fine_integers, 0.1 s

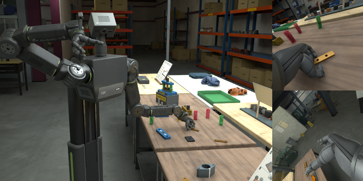R 381 -366 642, 96 14 -23, 6 -95 -30, 81, tips 13 -10 103, 18 89 104, 3 90 105, -11 90 102, -24 88 86. L 308 629 -2, 38 -4 -92, -11 -99 0, 18, tips 14 -18 90, 14 -61 91, 5 -37 63, -9 -33 55, -18 -33 50. Base. Camera 1108 -1033 714, -60 76 -23, 79 62 0
38064,-36626,64206,-22622,1955,-17430,8060,1252,-1037,10328,1775,8900,10427,330,8963,10528,-1055,8991,10218,-2363,8786,8575,30792,62854,-222,30525,-1681,6138,1802,1425,-1827,9025,1397,-6094,9093,523,-3684,6269,-869,-3345,5516,-1811,-3262,5013,0,0,0

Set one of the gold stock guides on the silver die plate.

38059,-36615,64217,-22637,1950,-17425,8060,1252,-1034,10329,1776,8898,10428,329,8961,10529,-1056,8989,10218,-2363,8785,8576,30768,62813,-373,30520,-1673,6128,1169,1425,-2329,9025,1397,-5695,9094,523,-3646,6250,-877,-3350,5522,-1845,-3255,5025,-1,3,-1
